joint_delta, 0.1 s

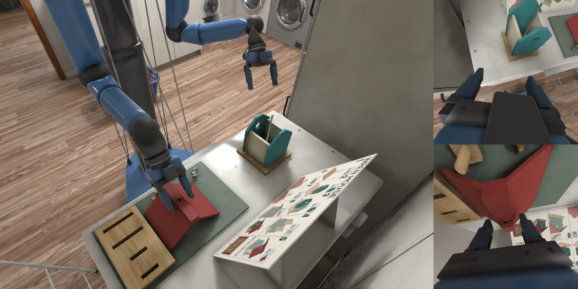R joints 5 -1 96 0 -57 0, 566 -258 949, 62 -6 -79, 9 100 0, 58. L joints 31 -14 121 34 -84 -55, 431 281 1021, 57 -30 -76, -47 -88 0, 94. Torso joints 833. Base. Camera 903 -462 1605, -47 49 -74, 71 71 2

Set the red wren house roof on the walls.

R500500500500500500460 B500500500
